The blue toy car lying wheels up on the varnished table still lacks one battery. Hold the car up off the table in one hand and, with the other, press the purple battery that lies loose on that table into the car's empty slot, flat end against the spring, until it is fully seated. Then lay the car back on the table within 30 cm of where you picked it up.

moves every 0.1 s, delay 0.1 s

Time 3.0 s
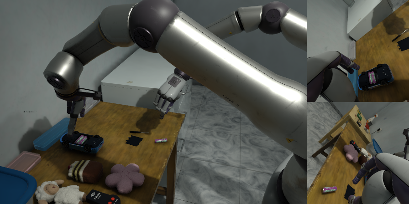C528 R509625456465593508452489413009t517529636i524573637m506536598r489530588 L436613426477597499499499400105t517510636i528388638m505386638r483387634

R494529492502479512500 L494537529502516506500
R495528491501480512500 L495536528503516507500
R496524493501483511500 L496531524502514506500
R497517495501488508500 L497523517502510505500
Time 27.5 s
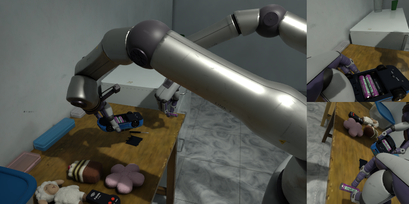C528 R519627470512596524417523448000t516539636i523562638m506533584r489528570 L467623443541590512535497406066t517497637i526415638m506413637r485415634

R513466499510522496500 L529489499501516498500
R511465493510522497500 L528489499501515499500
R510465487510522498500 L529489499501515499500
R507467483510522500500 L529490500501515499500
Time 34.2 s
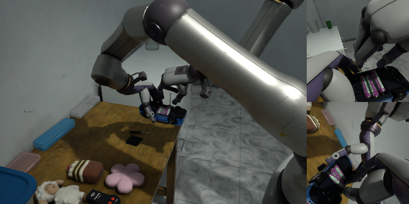C528 R517599443500587550405485527013t546545634i527599640m506550620r489536601 L503611441544589489470503405066t517497637i526415638m506413637r485416634

Rt495552457i503529478r491600484
Rt490528475i502513488m500558472 Lt501469498
Rt494509493i500501500m500546476
Rt500491508i497477518m500519492r500496503
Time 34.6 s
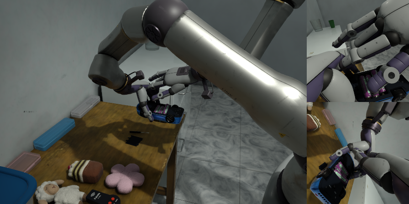C528 R519600442501587550405485527009t567611583i533652613m505619643r479653613 L501610442546588490474502404066t517497637i526415638m505413637r485416634

Rt493476515i494441530m500469499r505453525
Rt479462514i492418524m500432479r509400513
Rt465452502i492422507m500426459r510390480
Rt468460493m500448460r506421456
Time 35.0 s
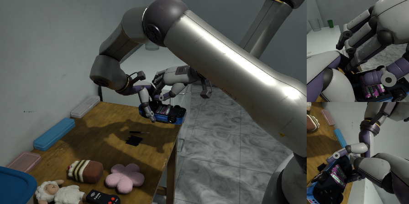C528 R517599443500587550405485527000t558591597i527601641m506589641r483611635 L503611441546588489472502404066t517497637i526415638m506413637r485416634

Rt479474493
Rt488488494i500497499m500495490 L500499500501501501500
Rt490497495i500503501m500498496r500497493
R500501499t495499497
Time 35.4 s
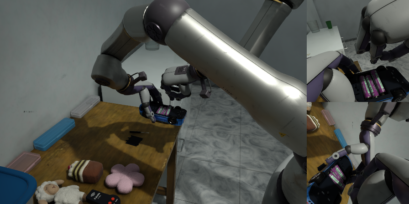C528 R517599443500587550405485527000t529549593i523553637m505538601r489532592 L503611441544589489470503405066t517497637i526415638m506413637r485416634

R500504498t499500498 L499500500
R501505497t499499498
R501505498
R500504499
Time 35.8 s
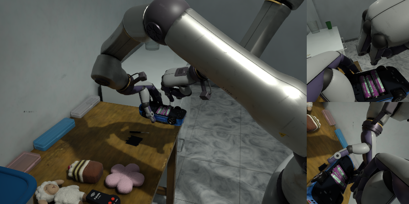C528 R517600442500587550405485527000t524549589i522552637m505537599r489530588 L503611441544589489470503405066t517497637i526415638m505413637r485416634

hold
hold
hold
R499502502
R498505504
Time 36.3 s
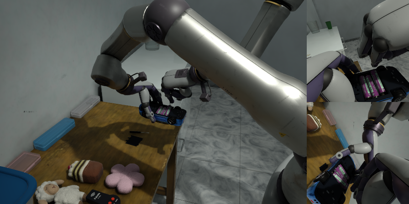C528 R517601442500587550405485527000t524548588i522552637m505536599r489530588 L503611441544589489470503405066t517497637i526415638m506413637r485416634

R498506502
R498505499
R498504496
R497504495
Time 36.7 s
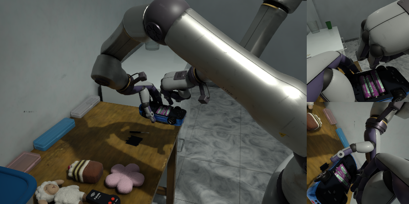C528 R517604443500587550405485527000t524548588i522552637m506536599r489530588 L503611441544589489470503405066t517497637i526415638m506413637r485416634

R498504495i500498499
R499505497
R499505498i500498499
R499505498i500500501 L501499501499499499500t506468498i499516497
